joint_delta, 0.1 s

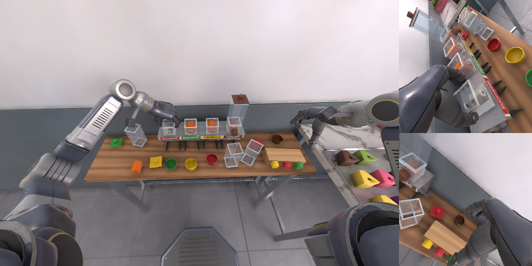R joints 86 70 -57 112 71 -91 13, 420 -388 1044, 0 0 -100, 100 0 0, 96, tips 15 -12 123, 21 106 124, 4 106 125, -13 107 122, -28 104 102. L joints 37 68 -63 79 86 -79 -62, 557 115 969, 26 0 -97, 1 100 0, 51, tips 15 -12 125, 24 -78 125, 7 -78 126, -10 -43 56, -22 -42 51. Torso joints 562. Base. Camera 111 -4 1420, 65 -3 -76, -4 -100 0

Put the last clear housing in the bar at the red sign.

L500500500501500499501486t500494499i499502500m500503499r500500500l500500500 B500500500
